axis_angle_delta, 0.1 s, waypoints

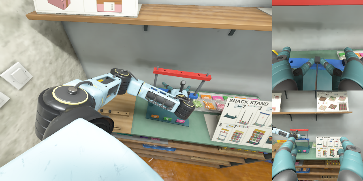R 331 -379 473, 74 67 -5, 67 -74 0, 112, tips 19 -66 131, 19 66 131, -19 66 131, -19 -66 131. L 577 228 241, 71 57 -41, 62 -78 -2, 112, tips 18 75 127, 19 -75 127, -19 -14 133, -19 13 132. Base. Head 48 50. Camera 104 56 750, 43 48 -77, 74 -67 0

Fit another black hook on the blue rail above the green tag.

right position: 0.0 0.0 0.0; rotation: -0.94 -0.32 0.06 0.1; thumb: 0.0 0.1 0.0; index: 0.0 0.0 -0.1; ring: 0.0 0.0 0.0
left position: 0.0 0.0 -0.7; thumb: 0.0 0.0 0.0; index: 0.0 0.0 0.0; middle: 0.0 1.4 -0.5; ring: 0.0 -1.4 -0.5
base: 0.0 0.0 -0.1
head: -0.3 -0.1
